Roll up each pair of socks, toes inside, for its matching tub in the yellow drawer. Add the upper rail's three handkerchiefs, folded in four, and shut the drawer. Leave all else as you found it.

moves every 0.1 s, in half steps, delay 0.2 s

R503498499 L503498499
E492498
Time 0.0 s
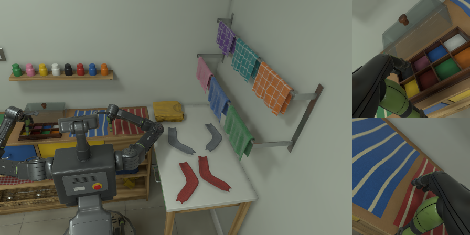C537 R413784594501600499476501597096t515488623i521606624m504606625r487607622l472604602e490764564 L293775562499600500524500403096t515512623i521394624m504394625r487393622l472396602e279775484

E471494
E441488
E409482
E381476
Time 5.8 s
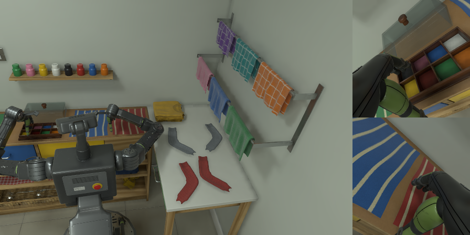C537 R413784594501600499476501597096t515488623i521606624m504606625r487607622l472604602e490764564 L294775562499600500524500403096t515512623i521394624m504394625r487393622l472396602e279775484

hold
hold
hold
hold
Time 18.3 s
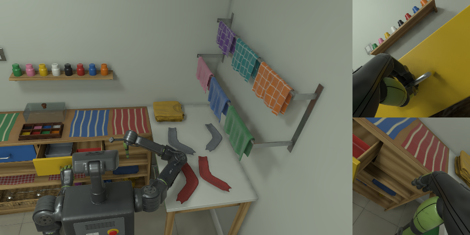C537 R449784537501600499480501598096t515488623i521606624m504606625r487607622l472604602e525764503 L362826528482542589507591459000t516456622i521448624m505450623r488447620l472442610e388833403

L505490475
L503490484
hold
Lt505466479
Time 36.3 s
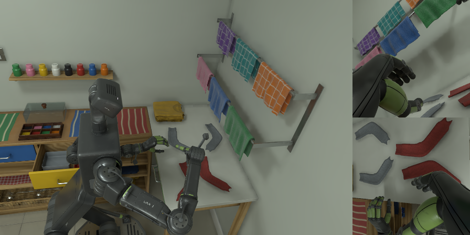C537 R528731490443533575560579511096t515488623i521606624m504606625r487607622l472604602e521716380 L506773538588542522459591491040t515481624i521426626m504426625r488425622l472423609e381770508

R534444527529554614500e494506490
R553448519530554621500e494506490
R569456513530554627500e495510495
R574464510531550625500e495512495
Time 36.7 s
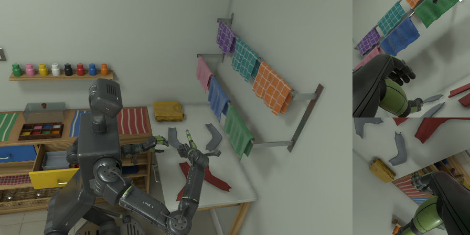C537 R533717499475476594492597522096t515488623i521606624m504606625r487607622l472604602e519717379 L506773538588542522459591491040t515481624i521426626m504426625r488425622l472423609e381770508

R567476511533546615500e498516501
R555488512532542603500
R543500509531538592500
R536514505528536585500
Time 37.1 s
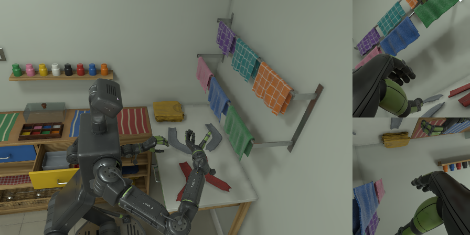C537 R551709501543463583434549556096t515488623i521606624m504606625r487607622l472604602e519720378 L506773538588542522459591491040t515481624i521426626m504426625r488425622l472423609e381770508

R531526499524536584500
R526540494522536584500
R521554489521536581500
R517566482517538582500e500516510
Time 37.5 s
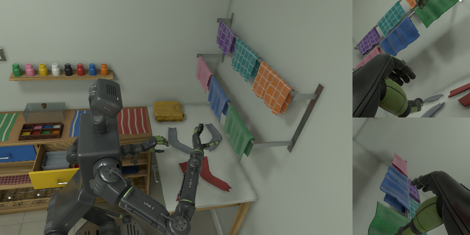C537 R561713501580492559440489579096t515488623i521606624m504606625r487607622l472604602e519724381 L506773538588542522459591491040t515481624i521426626m504426625r488425622l472423609e381770508

R513572472517538582500e499506504
R509576465515540580500e498506500
R500582459513542580500e497508497
R493582453512544575500e497506497
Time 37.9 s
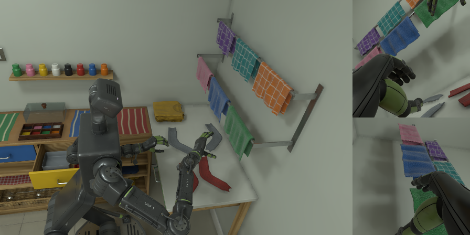C537 R566729496584539537484452586096t515488623i521606624m504606625r487607622l472604602e519727382 L506773538588542522459591491040t515481624i521426626m504426625r488425622l472423609e381770508

R487578452512544569500e495506495
R481572452509544564500e497504497
R475562453504542557500e497502495
R472556456502538550500e497502495
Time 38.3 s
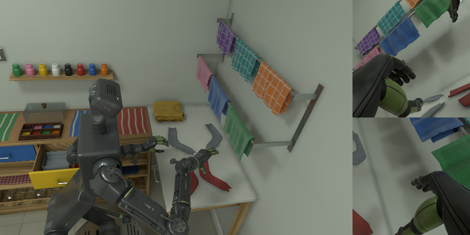C537 R564749486559579520540450577096t515488623i521606624m504606625r487607622l472604602e518729382 L506773538588542522459591491040t515481624i521426626m504426625r488425622l472423609e381770508

R471548460502536542500e497504497
R472540464500532535500e498504500
R472532470499528531500e500502500
R475526475498522524500
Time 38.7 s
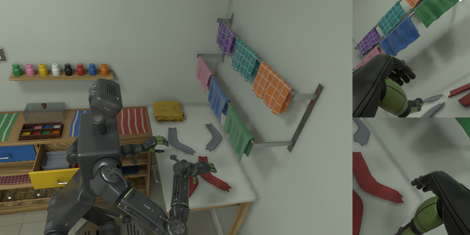C537 R557762475529595509577471558096t515488623i521606624m504606625r487607622l472604602e517730380 L506773538588542522459591491040t515481624i521426626m504426625r488425622l472423609e381770508

R481518479498518518500
R487512485497512514500
R492506492498508508500
hold
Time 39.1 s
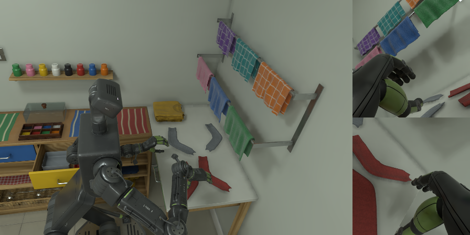C537 R551769469511599505590488543096t515488623i521606624m504606625r487607622l472604602e516731380 L506773538588542522459591491040t515481624i521426626m504426625r488425622l472423609e381770508

R498500500
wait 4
R500498502
hold
R498496501
hold
hold
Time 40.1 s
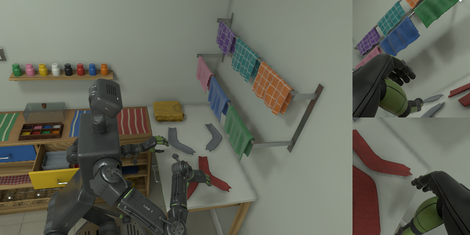C537 R550770468508600504591491540096t515488623i521606624m504606625r487607622l472604602e516731380 L506773538588542522459591491040t515481624i521426626m504426625r488425622l472423609e381770508

R505498503t500501500i500499500m500499500r500499500l500499500 L506498501499500506500
R513500507500498502500t500506502i500497501m500498500r500496500l500497502 L514498503497500512500
R520502509t500503501i500497501m500496500 L521496505496500516500
R526502513498496501500t500505501i500495501m500495500r500495500e509490513 L529496507495500521500i500501500
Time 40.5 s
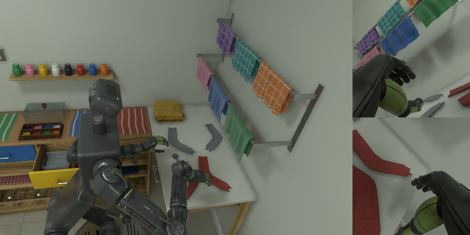C537 R550770468508600504591491540096t515488623i521605624m504606625r487606622l472604602e516731380 L506773538587543522458590491040t515481624i521426626m504426625r488425622l472423609e381771509

R530502514m500495500l500497501 L533498508494500523500
R532504514500496500500t500508502i500496501m500499500r500495500l500496502 L533498506492500523500m500501500r500501500l500501500
R529506515500494502500t500503500i500497500m500496500l500499501 L536498505492500523500t500499501
R529504515500494502500t500510501i500495501r500495500l500497502 L538500505494500523500
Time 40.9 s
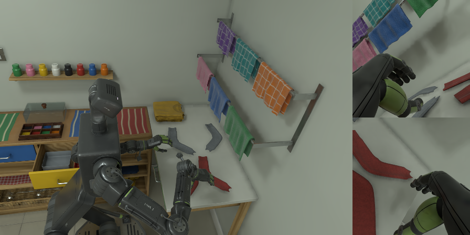C537 R556770470507600503591493542091t515494625i521599626m504601625r488601622l472601604e518730383 L512773539580556520445583488040t515481624i521427626m504426625r488425622l472423609e386774515

R531506516500496500500t500499499i500498499m500496500r500496500l501499500 L540500504494500523500t500499500e560524548
R531508516500496500500t500500499i500498499m500495500r500495500l501496502 L540502504494500523500e566520558
R531508516498496501500t500499499i500499499m500495500l500498501 L542502504494500523500e571514563
R533508516500494502500t500502499i500496500m500495500r500495500l500494503 L542502504494500523500t500499500e576508560
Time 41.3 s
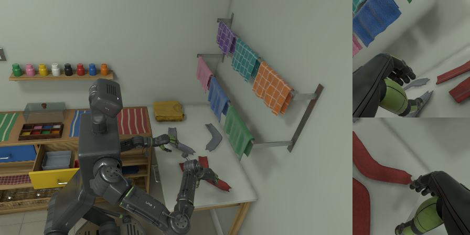C537 R562772474505600503589494545079t515502626i521595626m504597625r488595622l472597606e520730387 L520774540569571517431571484038t515480625i521427626m504427625r488426622l473424609e398779523

R533508516500494500500t500503500i500495500m500495500l500497501 L544502507494500523500e579506546
R533510516500496500500t500504500i500495500m500495500r500495500l500496501 L544504505494500523500e583504531
R533510516500496500500t500505500i500495500m500495500r500496500l500496501 L547504503495500521500
R533510516500494502500i500495500m500495500r500495500l500494501 L549504502495500521500t500499500i500501500m500501500r500501500l500501500
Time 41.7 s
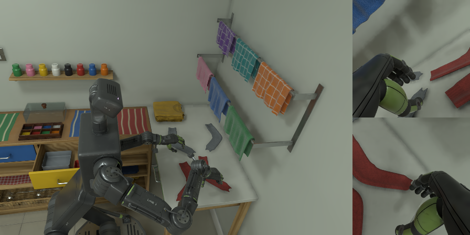C537 R570775478504600502587496549074t515502624i521591625m504591625r488589622l472592608e522730392 L530776541555582513420557481037t515479624i521427626m504427625r488426622l473424609e414782535

R535510517498494501500t500504500i500495500m500495500r500496500 L549504502495500521500
R534510519498494500500t500504500i500495500m500495500r500495500l500495500 L551506502495500521500i500502500l500501500e583484521
R534514519500494500500t500504500i500495500m500495500r500496500l500496500 L553510501495500521500i500501500l500501500e582480520
R536516519500494502500t500504500i500495500m500495500r500495500l500495500 L555512501495498521500t500499500i500501500r499501500l500501500e582474520
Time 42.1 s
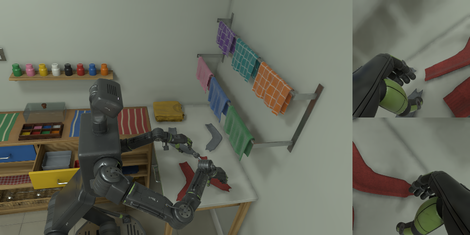C537 R578778481502600501585497552063t515507624i521584625m504584625r488584622l472586609e523730398 L540778542541591510412542479036t515478624i521428626m504428625r488427622l473425609e432781539

R538518520500494500500t500504500i500495500m500496500r500496500 L558514498494498523500m500501500e582468520
R538518522500494500500t500504500i500495500m500495500r500495500l500495500 L560518498494498523500i500501500r500501500l500501500e581460524
R540520522500494500500t500504500i500495500m500496500r500496500 L563520497495498521500e580456520
R540520522500494500500t500505500i500495500m500495500r500495500l500495500 L565522497495498521500t500499500i500501500r500501500l500501500e579452515
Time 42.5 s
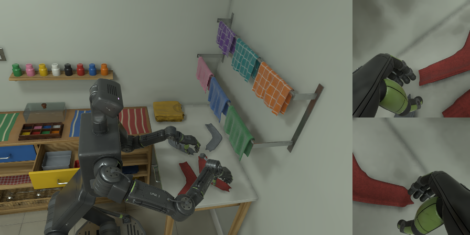C537 R586782486501600501582498557052t515512624i521578625m504578625r488578622l472580609e525730407 L552781542524597506406525477034t515478624i521429626m504428625r487428622l473426609e450775544

R538520520498494501500t500505500 L563520497493498519500m500501500e574450508
R533518518498494500500t500505500i500497500m500496500r500497500l500497500 L555518495494498515500e566448508
R525514514500496500500t500505500m500498500 L542514496497498512500e553452509
R517510508500498500500t500505500 L529510501498498510500e539462510
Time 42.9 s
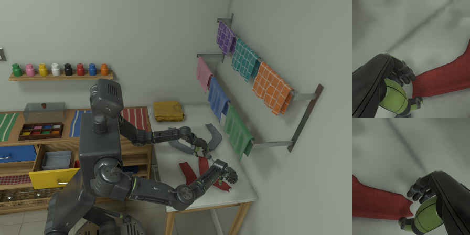C537 R596787491500600500580500560040t515517625i521572625m504572625r488573622l472575609e525729420 L566787541507600502404508474033t515477624i521430626m504429625r487429622l473427609e467765547

R505502503t500508498i500495499m500498499 L515504499e521478505
Rt500501500i500499500m499500500 L502498499500500500500
Rt499500500i500501500
Rm500501501
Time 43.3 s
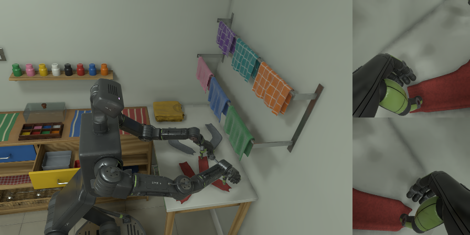C537 R600790493499600500578501562031t515524624i521569625m504570625r488571622l472573609e524728430 L573790541500600500404500473032t515477624i521430626m504430625r487429622l473427609e476757549

Rt500499500
hold
hold
R495496497
hold
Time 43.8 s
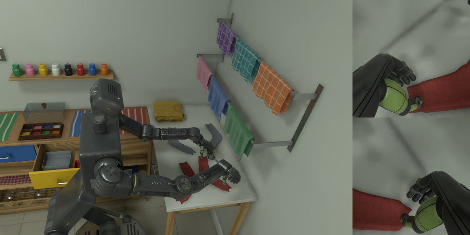C537 R600790493500600500578500562032t515523624i521570625m504571626r488571622l472573609e524728430 L573789541500600500404500473032t515477624i521430626m504430625r487429622l473427609e475757549

hold
hold
R494504499 L498504500
R494512499 L500512500
R496516499 L502518500
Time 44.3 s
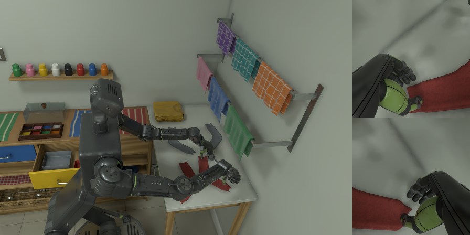C537 R600789493500600500578500562033t515523624i521570625m504571626r488571622l472573609e524729429 L573789541500600500404500473032t515477624i521430626m504430625r487429622l473427609e475757549

R496516499 L502518500
R494516499 L502516500
R495514497 L502514500
R497508497 L500508500
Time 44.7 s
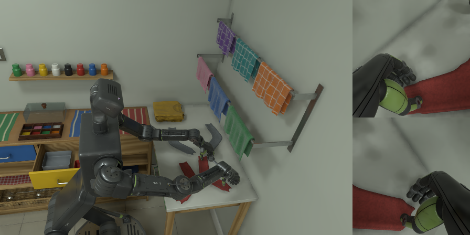C537 R600793493500600500578500562033t515523624i521570625m504571626r488571622l472573609e523730431 L574793541500600500404500473032t515477624i521430626m504430625r487429622l473427609e475758548

hold
hold
hold
Lt499500500
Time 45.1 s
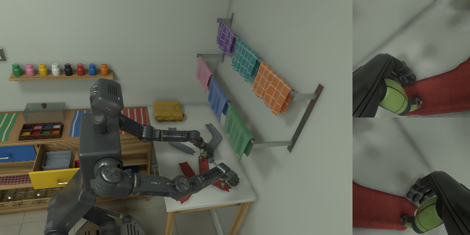C537 R599796493500600500578500562033t515523624i521570625m504571626r488571622l472573609e522731432 L574795541500600500404500473032t515477624i521430626m504430625r487429622l473427609e475758548

hold
R497498497 L498500500
R496500499
R496500499
R496500499
hold
R494500499
